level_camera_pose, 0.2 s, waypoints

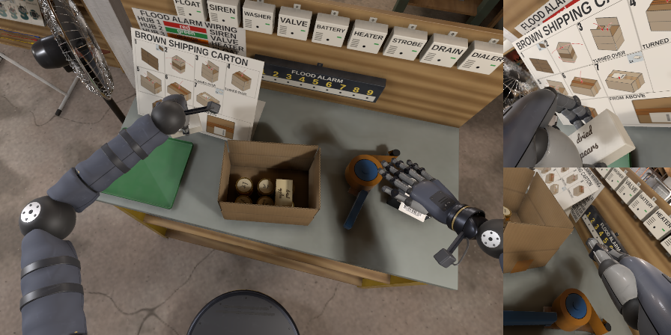R 363 761 213, -12 97 19, -52 -23 83, 27, tips 55 104 74, 26 141 100, 4 151 106, -17 144 98, -40 123 85. L -197 796 463, -1 100 -1, 25 -1 -97, 44, tips 15 -13 124, 24 -73 125, 7 -72 125, -10 -41 57, -22 -41 52. Base. Camera 992, -1 93 37, 100 1 0
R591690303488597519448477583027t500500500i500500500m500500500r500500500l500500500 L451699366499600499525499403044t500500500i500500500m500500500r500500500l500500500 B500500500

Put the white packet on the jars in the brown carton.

R591690303488598519449478583027t500499500i500503496m500503496 L463691364500600500486500401030t501482497i499510498m500510497
